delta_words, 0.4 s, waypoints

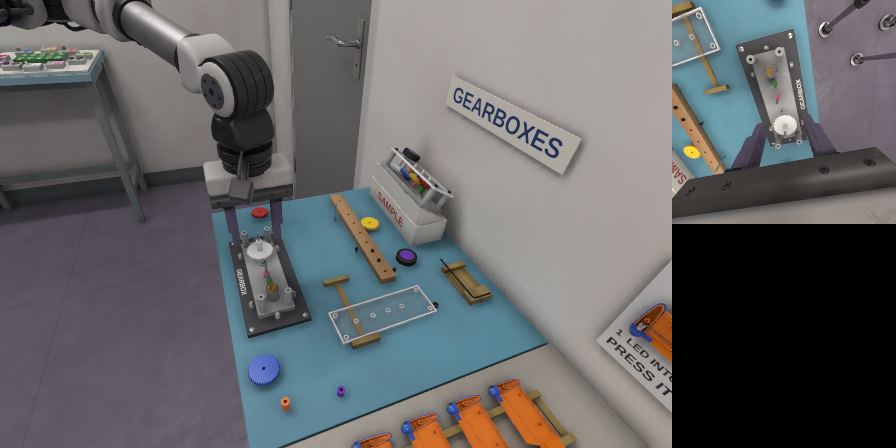R -105 352 405, 0 100 0, -94 0 -35, 51. Base. Camera 444, 3 63 78, 100 -5 0

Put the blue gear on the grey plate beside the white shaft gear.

R right 28 down 35 near 150 tipaway 0
